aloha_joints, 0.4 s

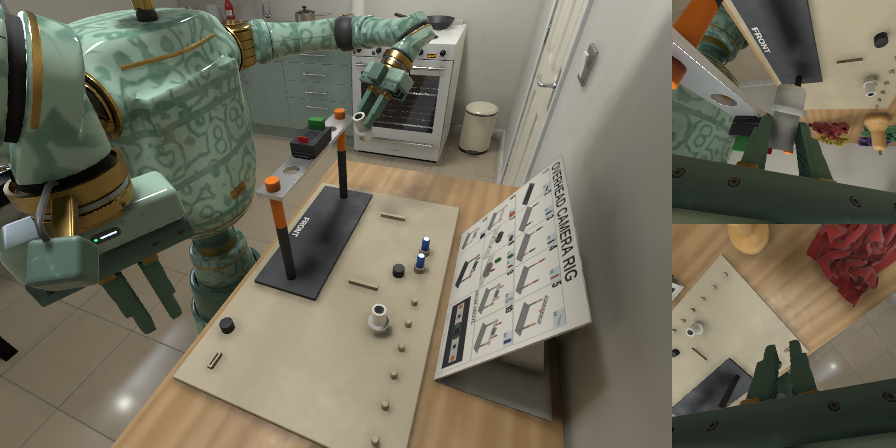R joints 135 70 -115 94 -123 126 5, 434 -449 372, 4 -2 -100, -46 -89 0, 14. L joints 91 48 -80 93 163 -103 138, 431 150 310, -34 -60 -72, 87 -50 0, 27. Torso joints 400. Base. Camera 677 -557 632, -33 69 -64, 92 38 -5
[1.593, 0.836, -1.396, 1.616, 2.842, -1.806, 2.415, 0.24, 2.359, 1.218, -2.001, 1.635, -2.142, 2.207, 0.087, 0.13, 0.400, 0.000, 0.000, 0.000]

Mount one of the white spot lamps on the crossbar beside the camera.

[1.193, 0.997, -0.894, 1.878, 2.858, -1.699, 2.600, 0.14, 2.363, 1.217, -2.001, 1.635, -2.143, 2.210, 0.085, 0.13, 0.399, 0.000, 0.000, 0.000]
